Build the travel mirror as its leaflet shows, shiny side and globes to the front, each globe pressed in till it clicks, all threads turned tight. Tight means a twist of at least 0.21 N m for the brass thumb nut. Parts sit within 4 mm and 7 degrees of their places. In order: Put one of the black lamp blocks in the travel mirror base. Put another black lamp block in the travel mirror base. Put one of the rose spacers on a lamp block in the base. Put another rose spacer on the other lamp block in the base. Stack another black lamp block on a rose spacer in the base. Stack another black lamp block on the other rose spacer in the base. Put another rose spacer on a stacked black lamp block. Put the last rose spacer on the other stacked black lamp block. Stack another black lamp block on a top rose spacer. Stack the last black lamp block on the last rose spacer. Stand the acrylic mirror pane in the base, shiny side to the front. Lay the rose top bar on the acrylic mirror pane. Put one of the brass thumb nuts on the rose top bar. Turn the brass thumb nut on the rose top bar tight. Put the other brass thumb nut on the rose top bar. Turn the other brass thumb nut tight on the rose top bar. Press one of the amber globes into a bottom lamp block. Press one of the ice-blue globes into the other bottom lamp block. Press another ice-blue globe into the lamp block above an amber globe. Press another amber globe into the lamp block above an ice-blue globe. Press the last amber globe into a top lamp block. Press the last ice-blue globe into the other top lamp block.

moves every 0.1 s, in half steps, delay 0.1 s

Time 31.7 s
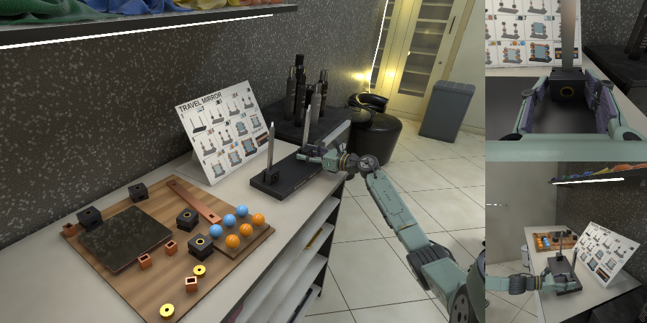C530 R563638512427515566567500574066e621651385

hold
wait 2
R517494485
R532486468500500500482
R539478447503496499500
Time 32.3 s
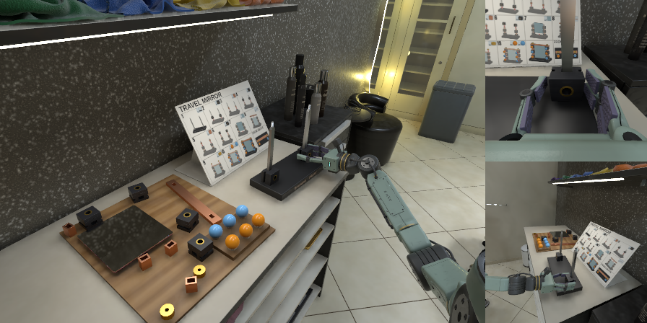C530 R564638511427515566567500574066e623651384

R531472433505488498500
R504472426508478497500
R476472426510468496500
R458476427511464494500
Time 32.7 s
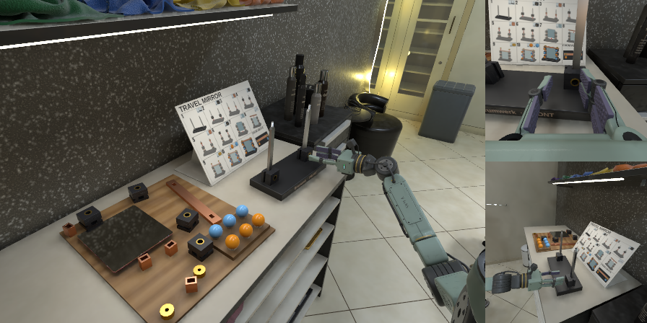C530 R570632497422514561561496579048e630657377

R455476426512464492500
R452480427511464494500
R449482428511462494500
R448484427511462494500
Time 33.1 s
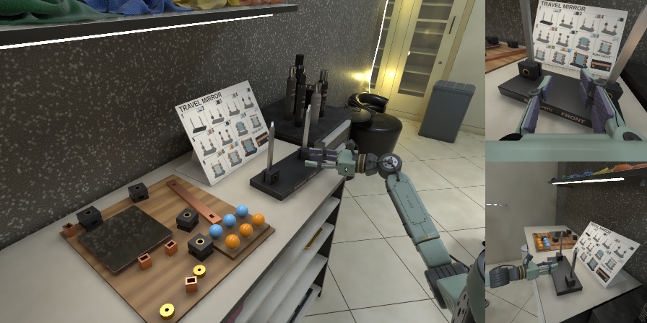C530 R561627481410514540539486591048e630657376

R448484425511464494500
R449486428509464493500
R448488425510462491500
R450492426509464493500
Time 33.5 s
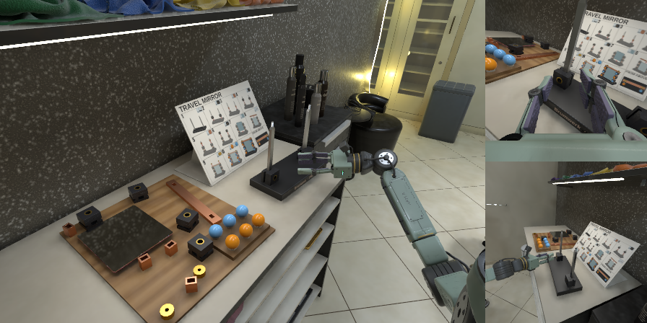C530 R550624466403516516512477597048e629656378

R449492428509464493500
R449492428507464492500
R453494429507464492500
R451498428508464490500
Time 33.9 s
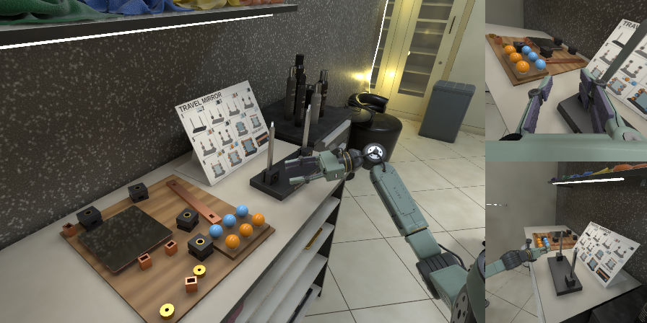C530 R539622450403522492485471595048e626653381

R449498430508464490500
R451498430508464490500
R452500433508464490500
R451502435506466490500
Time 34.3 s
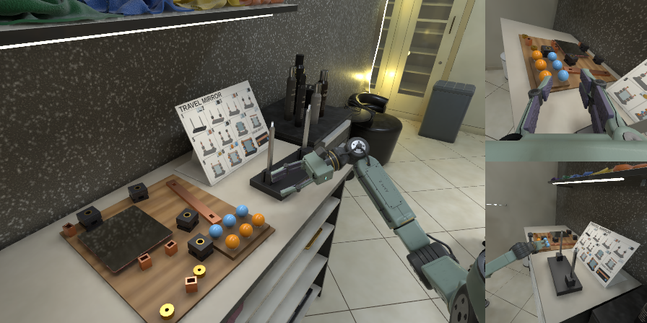C530 R528622434410530468459467585048e621649386

R450502437506466490500
R451502439506466490500
R449504439507466488500
R450506443507468488500
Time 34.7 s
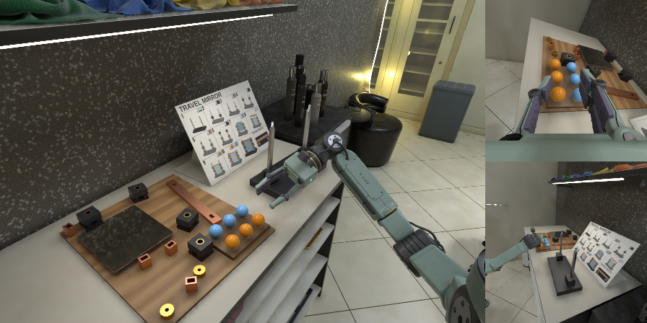C530 R517622420424539447435467569048e613644392

R449506445507466488500
R446506446507466488500
R446504448507468488500
R445506450506468485500e437444522
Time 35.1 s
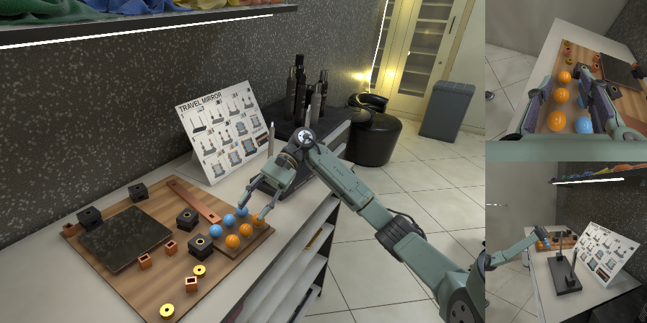C530 R506623408444548433417471548048e601636397

R445508454506468485500e438434520
R444506456508468486500e429428516
R442508457508468486500e423422510
R440508461508470486500e415418502
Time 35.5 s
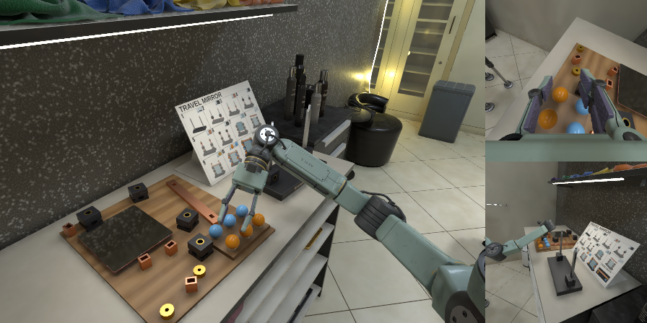C530 R493625397468557424405479524048e586623401

R436508466509470484500e397420488
R433508469509470482500e378428470
R430510470509470484500e364438452
R439520464508476486500e385458447
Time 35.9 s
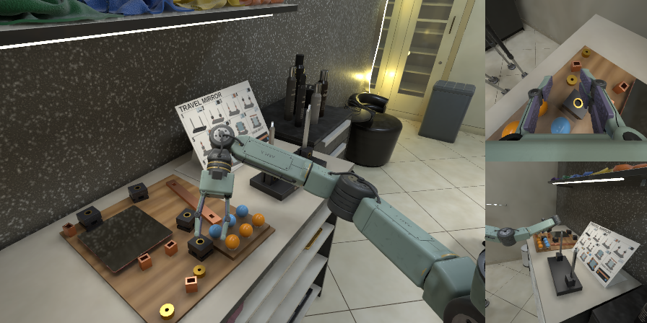C530 R479627389495564423400491500048e562605398

R451530456507480488500e413478449
R476530462505488493500e464496477
R493524474
R501514487
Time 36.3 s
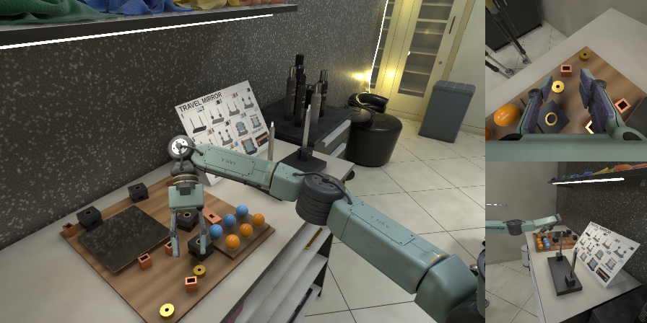C530 R469632381512567426401500484048e544600389

hold
hold
R502500501
hold
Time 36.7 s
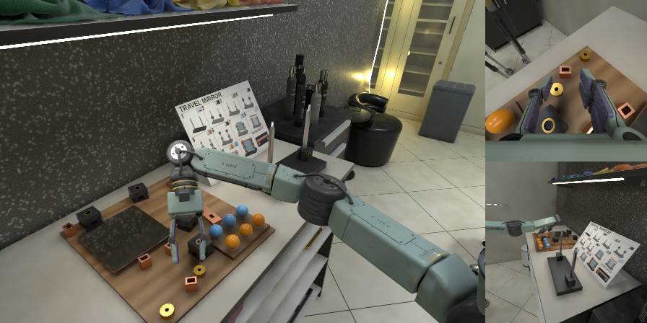C530 R469634379512567427401500484048e545601390

hold
hold
R503510486
R506522474
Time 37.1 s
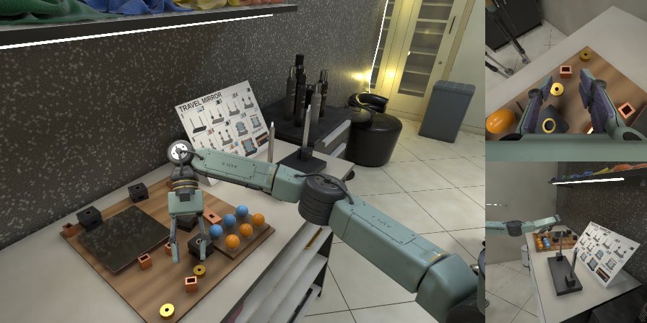C530 R469634379512567427401500484048e545601390

R506528470
R506528470
R504524474
R504518480500500500465
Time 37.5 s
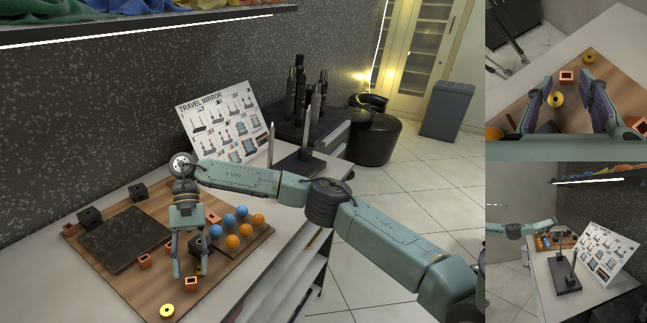C530 R471640372512567427401500484048e550605392

R503510488
R500506494
hold
hold
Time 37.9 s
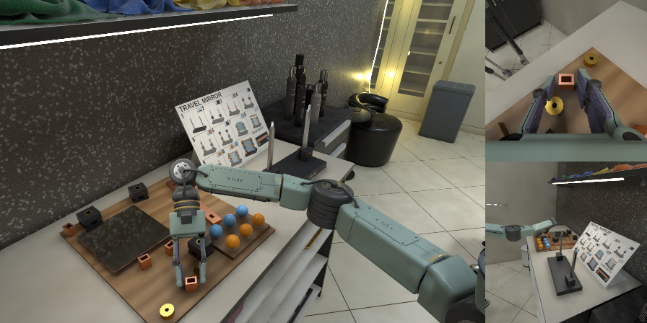C530 R471642370512567427401500484034e551607393

hold
hold
hold
hold
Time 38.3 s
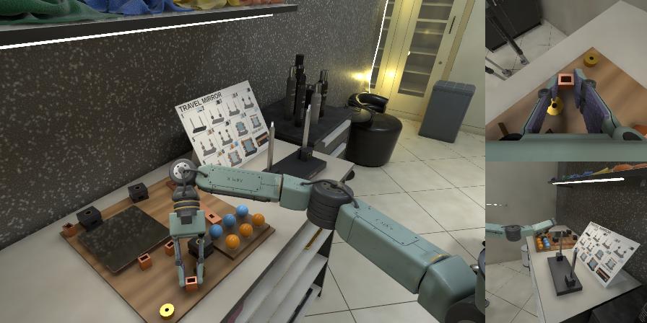C530 R471642370512567427401500484025e551607393

R500478500
R502454501
R506436511503506497500
R514430523507512494500
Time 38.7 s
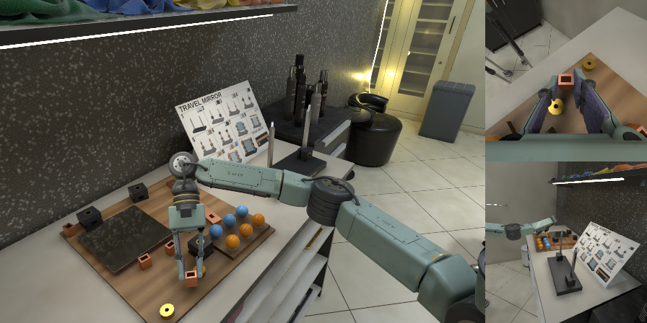C530 R471635370512567427401500485025e551605393

R523442539510520491500
R530458553513528488500e546456519
R532468558516530487500
R532468558516532487500
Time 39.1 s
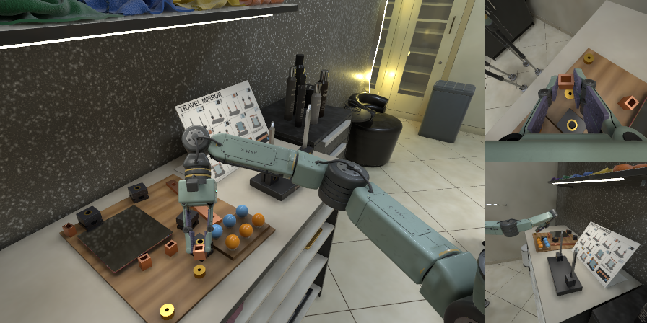C530 R477624379505573432400508502025e558596396

R533468557515532489500
R533468557515532491500
R531468556515532491500
R529470555514532493500
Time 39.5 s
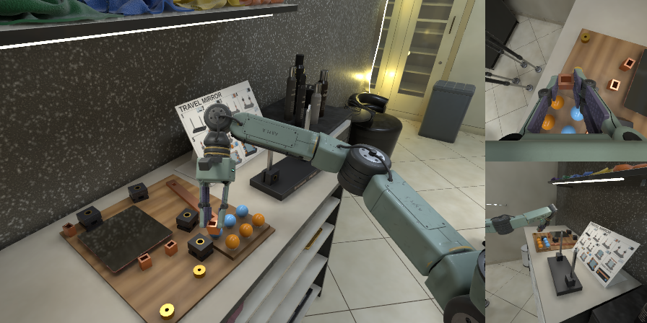C530 R484617392495581441405514528025e569587399

R529470555513534494500
R529470555513536494500
R530470553510534496500
R528470552510536497500e547464495
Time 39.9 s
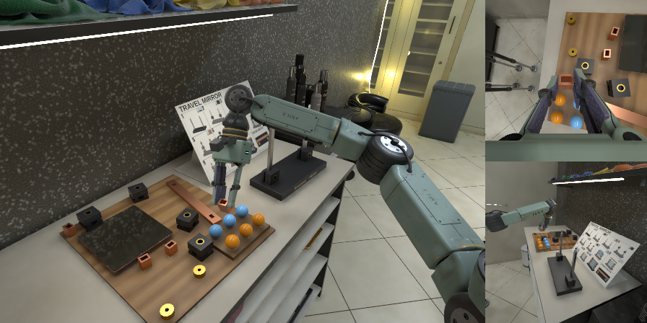C530 R490610404485586452417515553025e579580400

R527470550512536498500
R529470551511536500500
R527470550508534501500
R528472552508536501500
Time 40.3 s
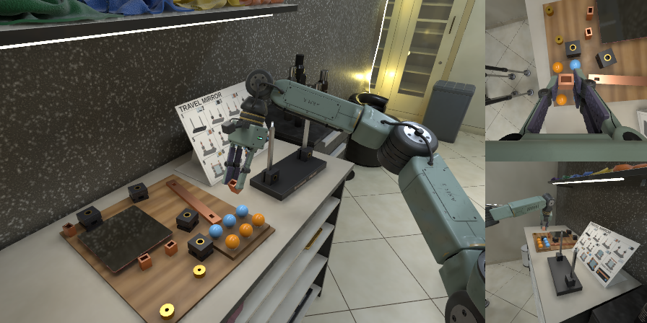C530 R497604415474590464434510575025e590573399

R529472551510536502500
R528472548509536504500
R527472550507538505500e538494496
R525474549507536505500e535502499
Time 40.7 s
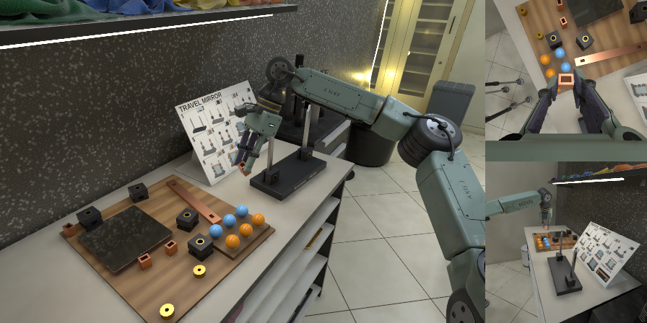C530 R503597426464591479457504590025e599568397

R525474549506536507500e536500497
R525472545506536507500e533506498
R525474545505534509500e532506496
R526474547507536509500e533494492
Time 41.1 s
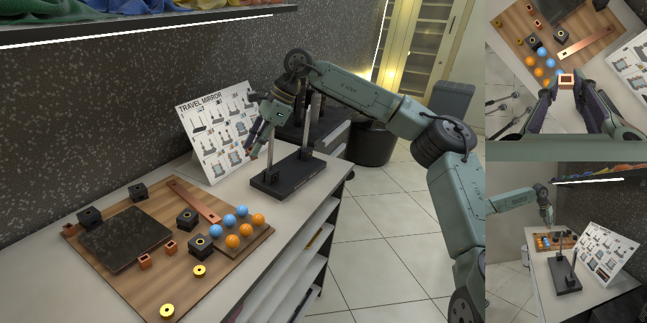C530 R509591437456590494484498599025e607569396

R526472547506536511500e535488488
R525472545504534510500e532498491
R526474547504536512500e527510498
R525476545506534513500e528506496
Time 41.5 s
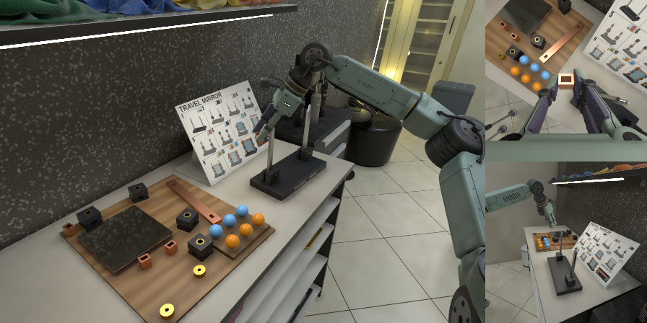C530 R514585447449586510511495599025e614568394

R525474545506534513500
R525472545505534515500
R523474544504534517500
R525476545504534517500
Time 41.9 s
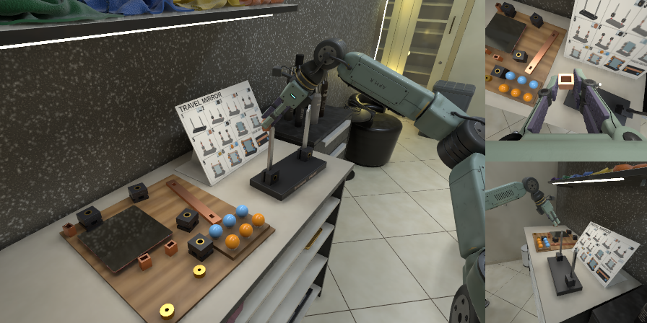C530 R520580457445579527537494593025e620568393

R524476542504532517500e523500492
R525476545506532517500e520516499
R520490542504530517500e516520502
R514504540505526515500
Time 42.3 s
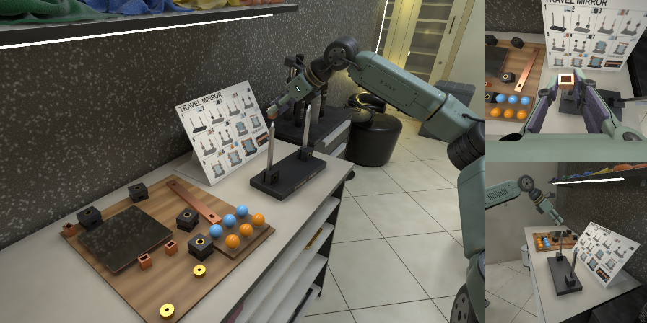C530 R525575467444571543559497580025e625568391

R504520528503516508500
R498528514
R498520506499502502500
R499508502
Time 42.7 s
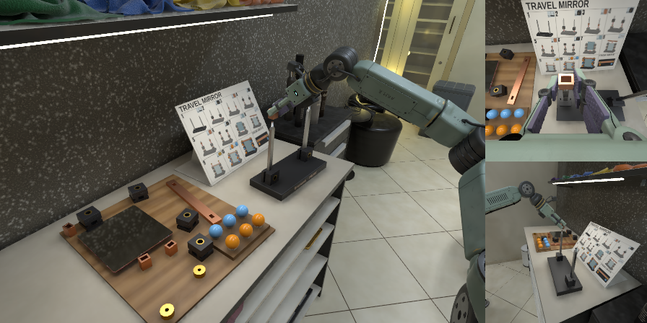C530 R526579472445567550567500574025e627571392

R500500500500500500500
R500500500
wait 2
R501512498502500501500
R499522497
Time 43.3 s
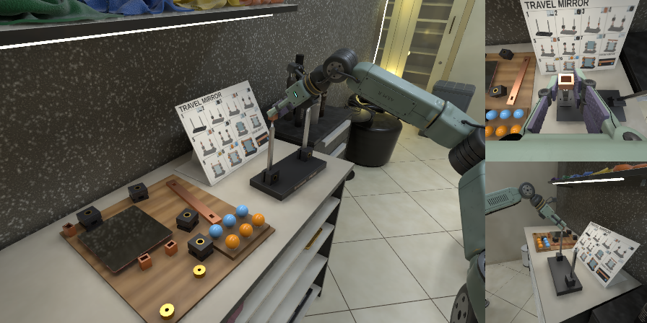C530 R526579472445567550567500574025e627572392

R500528500
R498528499
R498526499
R500528500
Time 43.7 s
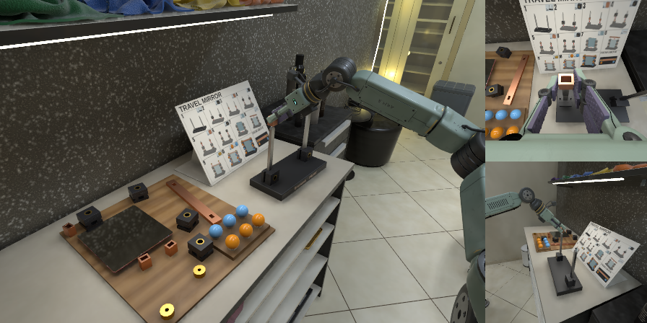C530 R526584472445566551568500574025e629574392

R502540501
R500554500
R500570500
R500582500
